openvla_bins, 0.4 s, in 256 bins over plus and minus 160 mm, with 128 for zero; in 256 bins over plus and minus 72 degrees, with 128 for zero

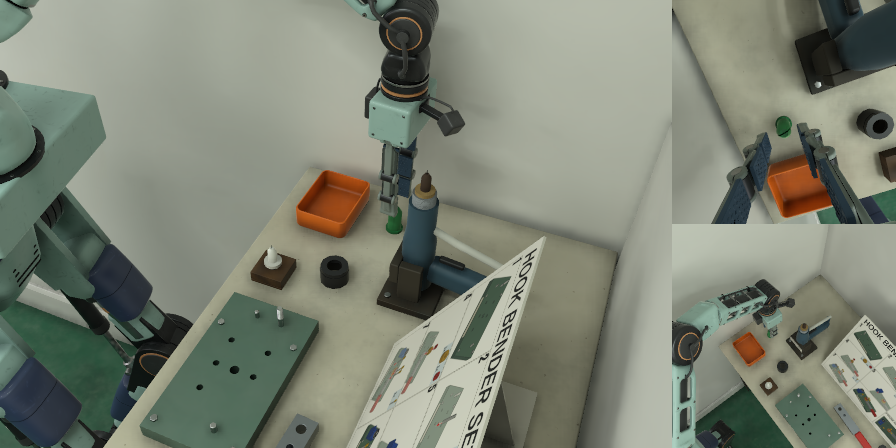R 91 -47 1090, 0 73 68, -47 60 -64, 38. Base. Camera 791, 0 -72 -69

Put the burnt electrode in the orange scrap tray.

129 83 75 128 128 128 71 128 128 128
